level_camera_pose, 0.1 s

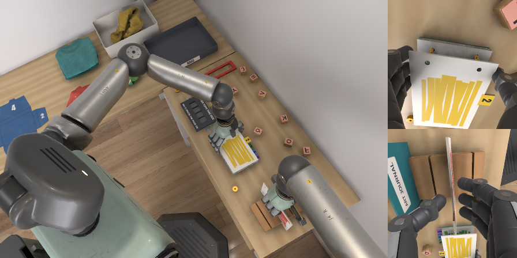R 129 957 205, -3 100 -2, -89 -3 -46, 16, tips 0 -18 145, 23 16 147, 0 16 147, -23 16 146. L -25 1046 488, 1 100 -1, 85 0 52, 105, tips 0 62 145, 23 -58 147, 0 -60 146, -23 -63 147. Base. Camera 1892, -14 88 45, 99 15 0
R532739301497600498411497454016t500500500i500500500m500500500r500500500 L494762372501600499585500552105t500500500i500500500m500500500r500500500 B500500500

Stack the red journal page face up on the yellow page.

R532742301498600498411497455017 L493763373502600498585499552090t500487501i500508501m500508501r500505501
